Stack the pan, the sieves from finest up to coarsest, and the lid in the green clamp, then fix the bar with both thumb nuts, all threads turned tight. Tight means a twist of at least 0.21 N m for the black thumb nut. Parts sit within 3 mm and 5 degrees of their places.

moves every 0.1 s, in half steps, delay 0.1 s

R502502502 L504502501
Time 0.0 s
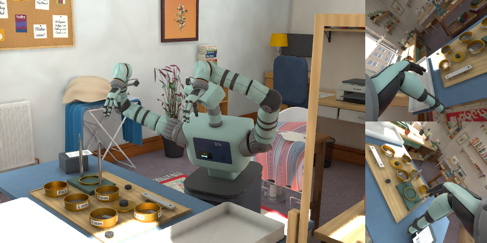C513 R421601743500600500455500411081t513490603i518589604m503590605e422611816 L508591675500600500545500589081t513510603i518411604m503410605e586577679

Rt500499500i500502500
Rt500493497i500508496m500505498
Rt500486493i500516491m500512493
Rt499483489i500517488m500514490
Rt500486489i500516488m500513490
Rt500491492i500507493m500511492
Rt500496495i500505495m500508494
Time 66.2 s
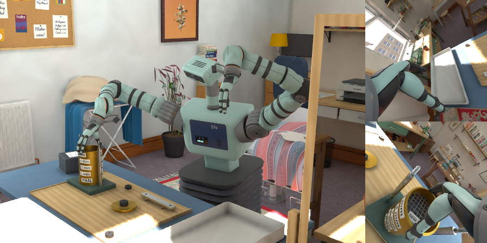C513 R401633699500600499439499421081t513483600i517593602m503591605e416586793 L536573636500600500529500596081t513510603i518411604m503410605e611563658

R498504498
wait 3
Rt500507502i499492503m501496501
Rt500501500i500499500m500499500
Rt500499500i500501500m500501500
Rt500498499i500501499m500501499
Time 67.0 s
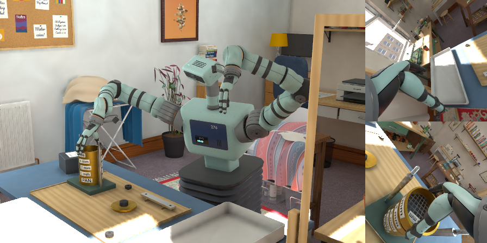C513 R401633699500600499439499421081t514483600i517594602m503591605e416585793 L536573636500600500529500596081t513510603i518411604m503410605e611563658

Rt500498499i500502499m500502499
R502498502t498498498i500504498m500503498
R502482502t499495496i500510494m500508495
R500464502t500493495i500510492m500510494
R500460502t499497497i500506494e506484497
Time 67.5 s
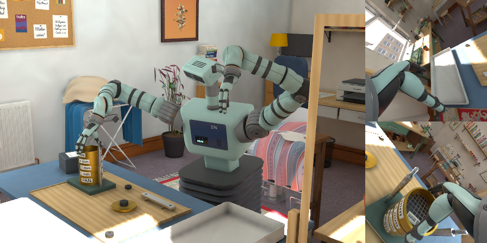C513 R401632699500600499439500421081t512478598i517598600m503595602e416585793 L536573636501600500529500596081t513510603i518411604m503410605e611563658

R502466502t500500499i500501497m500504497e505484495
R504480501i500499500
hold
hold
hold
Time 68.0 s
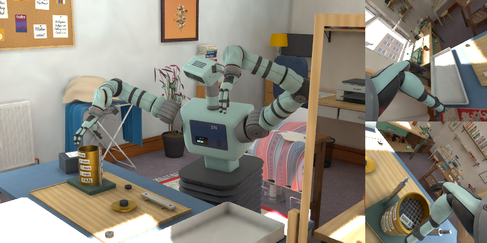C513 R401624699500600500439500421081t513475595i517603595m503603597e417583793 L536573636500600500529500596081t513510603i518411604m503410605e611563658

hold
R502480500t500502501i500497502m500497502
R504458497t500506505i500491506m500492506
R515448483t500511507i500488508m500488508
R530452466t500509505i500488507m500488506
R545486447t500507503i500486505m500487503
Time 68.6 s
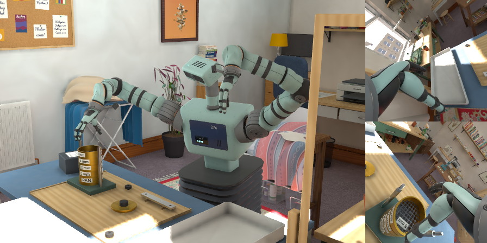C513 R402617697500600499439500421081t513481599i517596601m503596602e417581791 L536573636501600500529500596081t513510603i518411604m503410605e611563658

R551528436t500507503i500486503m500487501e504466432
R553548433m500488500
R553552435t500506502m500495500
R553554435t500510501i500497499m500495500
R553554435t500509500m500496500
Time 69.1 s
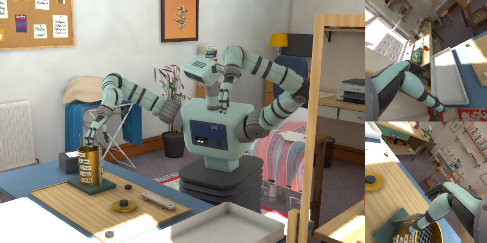C513 R415622680500600500439500421075t513491604i517579606m503578605e418574773 L536573636501600500529500596081t513510603i518411604m503410605e611563658

R555554435t500506500i500497500
R553552435t500505500
R553554435i500496500m500499500e527498412
R553554435t500509501i500494500m500497500
R553552435t500503500i501500500m500499500
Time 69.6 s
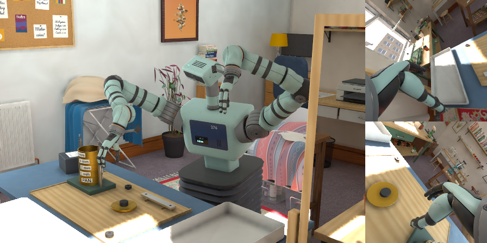C513 R429636662500600500438500421061t513502604i517575605m503575605e422573749 L536573636501600500529500596081t513510603i518411604m503410605e611563658

R551554436t500501500m500501500
R546556443498500500500i500503500
R538558454m500501500
R524552473
R510542490
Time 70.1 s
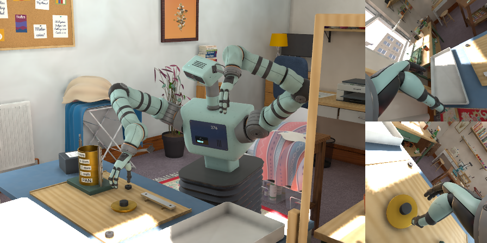C513 R442651645500600501438500421057t513505605i518574605m503575605e430580728 L537573635500600500529500596081t513510603i518411604m503410605e611563658

R502524500
hold
hold
hold
hold
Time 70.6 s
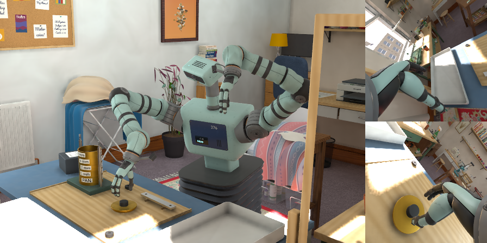C513 R443656643500600500439500421058t513504605i517574605m503575605e431583725 L537573636500600500529500596081t513510603i518411604m503410605e611563658

hold
R498502502
R499502504
R499502504
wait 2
R500516502t500503500i500498500m500497500
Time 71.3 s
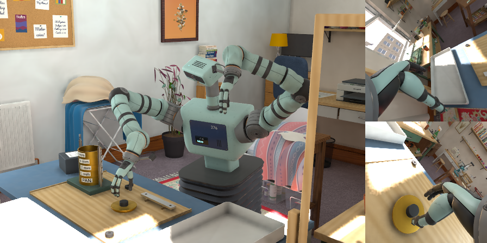C513 R443656643500600500439500421058t513504605i517574605m503575605e431583725 L536573636500600500529500596081t513510603i518411604m503410605e611563658

R500530502t500505500i500496500m500495500
R500538502i500496500m500495500
R500540502t500504500i500495500m500495500
R501536504t500504500i500495500m500495500
R501528504t500504500i500495500m500495500e506504491
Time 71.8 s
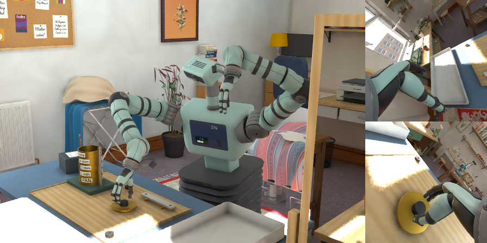C513 R443665643500600500439500421047t513509605i517569605m503569605e430587723 L536573636500600500529500596081t513510603i518411604m503410605e611563658

R501516504500500500500t500504500i500495500m500495500e505498495
R500506502t500504500i500495500m500495500
R500502502t500504500i500495500m500495500
Rt500504500i500495500m500495500
Rt500504500i500495500m500495500
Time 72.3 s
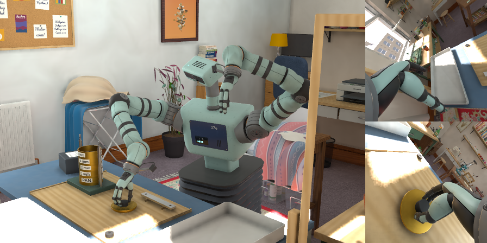C513 R443668643500600500439500421034t513515605i517562605m503561605e431589722 L537573636500600500529500596081t513510603i518411604m503410605e611563658

Rt500504500i500495500m500499500
Rt500505500i500494500m500501500
Rt500505499i500497499m500498499
Rt501512497i500492497m500495498
Rt501514496i500491497m500494498
Rm500495499
Rt501514497i500490498m500495499
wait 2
R500478502
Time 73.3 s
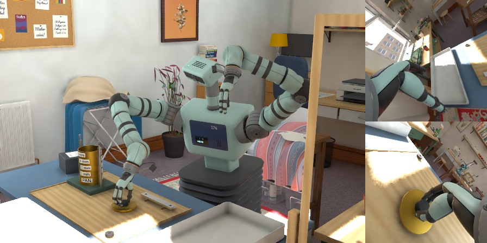C513 R443668643500600500439500421027t513519604i518557605m503558605e431589722 L536573636500600500529500596081t513510603i518411604m503410605e611563658

R500452502
R497426507
R492410514t501515496i499490497
R485408527t501517496i499489497m501494499
R473412542498500502500t501519495i499488496m501493498
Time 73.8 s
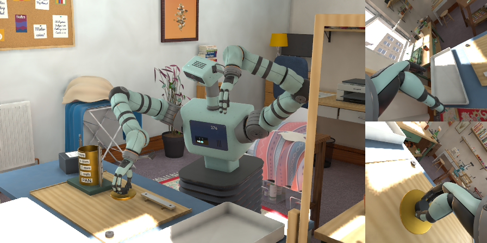C513 R442652644500600500439500421027t513519604i518557605m503558605e430581727 L537573636500600500529500596081t513510603i518411604m503410605e611563658

R464416549t502520494i499487496e484454568
R461420554e485458574
R461420556498500502500
R461420554
R461420554
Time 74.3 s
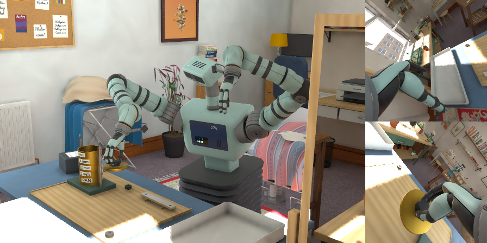C513 R433629657498600498439497421026t513519604i518557605m504558605e425570746 L536573636500600500529500596081t513510603i518411604m503410605e611563658

R461422556498502502500
R461422556
R461420556498500502500
R460424558
R454430561
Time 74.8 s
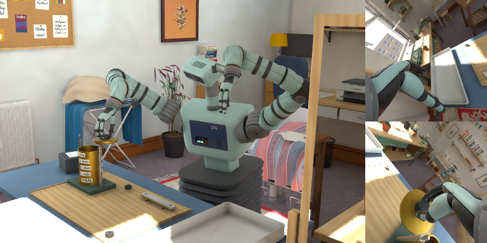C513 R422607671497600496439494421026t513519604i518557605m504558605e422567766 L536573636500600500529500596081t513510603i518411604m503410605e611563658

R449444568498500502500
R445462577e495514564
R441486580498502502500
R445514577
R456552561500500502500
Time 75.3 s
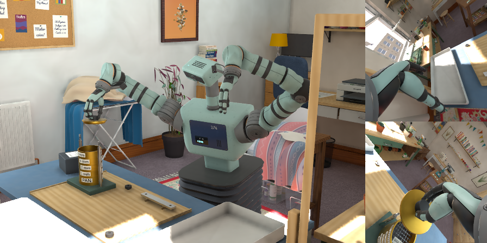C513 R408594690495600493439492421026t513519604i518557605m504558605e420572784 L536573636500600500529500596081t513510603i518411604m503410605e611563658

R471580540
R486592521
R497590509
R502572502
R502548502
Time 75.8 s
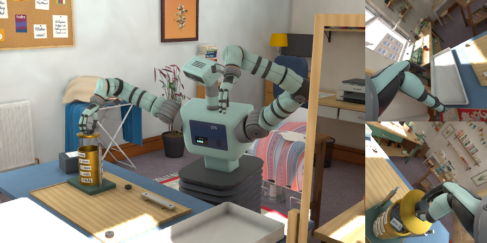C513 R400614700495600493439491421026t513519604i518557605m504558605e418584796 L536573636501600500529500596081t513510603i518411604m503410605e611563658

R504524501
hold
R502500502
hold
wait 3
R504500499
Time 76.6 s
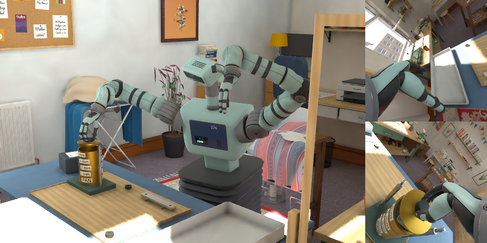C513 R401621700495600494439492421026t513519604i518557605m504558605e417585796 L536573636501600500529500596081t513510603i518411604m503410605e611563658

hold
hold
hold
R502512502498500502500
R502522500499500504500
R502522500
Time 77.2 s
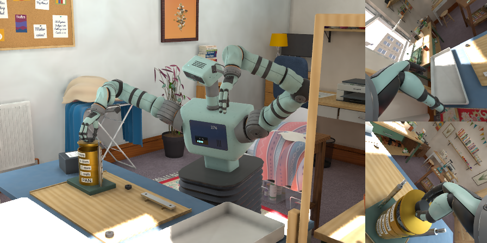C513 R401621700494600493439491421026t513519604i518557605m504558605e417585796 L536573636500600500529500596081t513510603i518411604m503410605e611563658

R502518502
R505512503
R505506505
R502506502507500495500
R500506498514500489500
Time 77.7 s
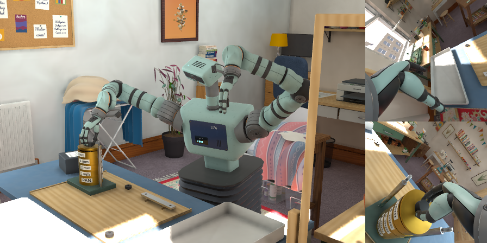C513 R401625700493600493439490421026t513519604i518557605m504558605e417586797 L536573636501600500529500596081t513510603i518411604m503410605e611563658

R499508496
R500510498
hold
R503502504500500500500
hold
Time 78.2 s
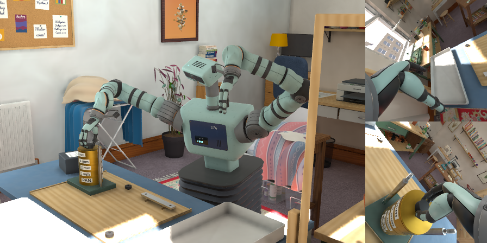C513 R401627699498600499439498421026t513519604i518557605m504558605e417585793 L536573636501600500529500596081t513510603i518411604m503410605e611563658

hold
R500500500t502515497i499490498m500494498
Rt501505499i500497499m500498499
R502500502t500499500i500501500m500501500
Rm500502500
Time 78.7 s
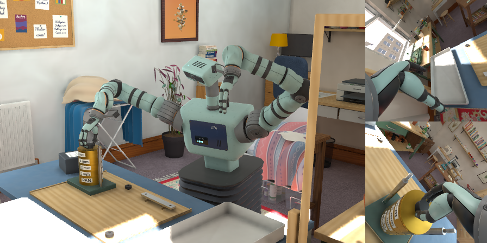C513 R401627699498600500439498421027t514518604i518557606m504558605e416585793 L536573636500600500529500596081t513510603i518411604m503410605e611563658

Rt500499500i500502500m500502500
R502496502t500498500i500502500m500502500
R502478502t500495500i500507500m500506500
R504458499t499490500i500511500m500511500e504482491
R511434494i500511500m500510500e507470484
